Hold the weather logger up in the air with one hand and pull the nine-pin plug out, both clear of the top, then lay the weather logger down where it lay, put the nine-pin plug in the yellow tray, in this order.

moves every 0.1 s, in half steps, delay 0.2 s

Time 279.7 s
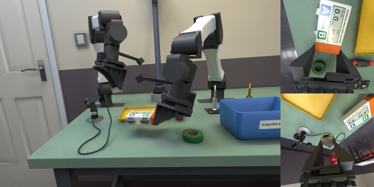C513 R473534410481597483563499423032 L507555383467594508528502596066

hold
L483482496498498509500
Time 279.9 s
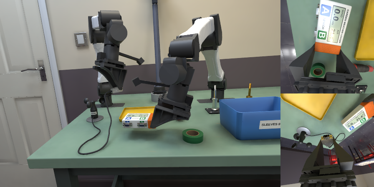C513 R473534410481597483563499423032 L505557382466594508522500597066

hold
hold
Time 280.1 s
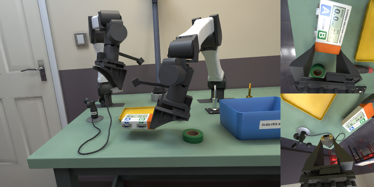C513 R473534410481597483563499423032 L505557382466594507521500598066

L485490499
L484500501
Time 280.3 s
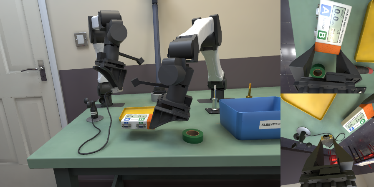C513 R473534410481597483563499423032 L504557381466594507520500598066

L482512502
L482522500499502506500
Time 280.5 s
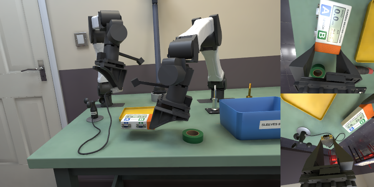C513 R473534410481597483563499423032 L504557381466594507520500598066

L482528500
L482530500499500504500
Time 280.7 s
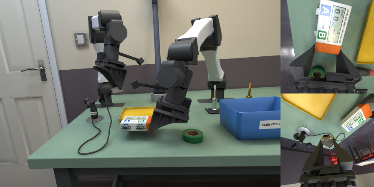C513 R473534410481597483563499423032 L503559382466594507521501598066

L484524499
L485516499499500504500
